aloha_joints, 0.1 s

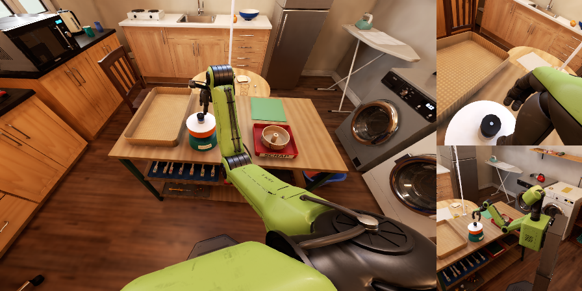R joints 47 -5 93 -101 14, 653 -93 227, 3 21 -98, 99 -13 0, 47, tips 11 16 124, 24 78 125, 7 78 125, -10 41 58. Torso joints 704. Base. Head -15 52. Camera 123 -19 632, 60 -16 -79, -26 -97 0
[0.812, -0.094, 1.629, -1.764, 0.250, 0.48, 0.011, 0.016, 0.124, 0.024, 0.078, 0.125, 0.007, 0.078, 0.125, -0.010, 0.041, 0.058, 0.704, 0.000, 0.000, 0.000, -0.260, 0.906]

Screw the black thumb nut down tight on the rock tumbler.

[0.828, -0.029, 1.683, -1.861, 0.105, 0.62, 0.014, 0.010, 0.125, 0.024, 0.085, 0.125, 0.007, 0.084, 0.125, -0.010, 0.041, 0.063, 0.704, 0.000, 0.000, -0.001, -0.259, 0.904]
